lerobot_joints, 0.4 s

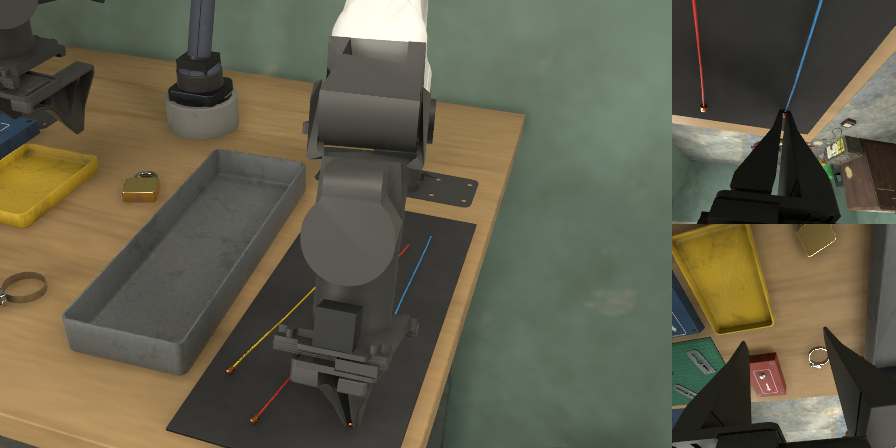R joints 46 26 71 86 91 47, 278 -32 931, -1 -5 -100, 0 100 -5, 75. L joints -10 23 100 35 88 -8, 468 373 821, 38 3 -93, -3 100 3, 5. Camera 886 492 1285, -79 -26 -55, -32 95 2
{"right_j1.pos": 46.2, "right_j2.pos": 25.7, "right_j3.pos": 70.8, "right_j4.pos": 85.8, "right_j5.pos": 91.4, "right_j6.pos": 46.5, "right_grip.pos": 100, "left_j1.pos": -10.0, "left_j2.pos": 23.4, "left_j3.pos": 99.6, "left_j4.pos": 34.8, "left_j5.pos": 88.2, "left_j6.pos": -8.4, "left_grip.pos": 6}

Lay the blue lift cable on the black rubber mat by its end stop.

{"right_j1.pos": 46.2, "right_j2.pos": 25.7, "right_j3.pos": 70.8, "right_j4.pos": 85.8, "right_j5.pos": 91.4, "right_j6.pos": 46.5, "right_grip.pos": 100, "left_j1.pos": -10.0, "left_j2.pos": 23.8, "left_j3.pos": 100.2, "left_j4.pos": 33.9, "left_j5.pos": 88.2, "left_j6.pos": -8.4, "left_grip.pos": 0}
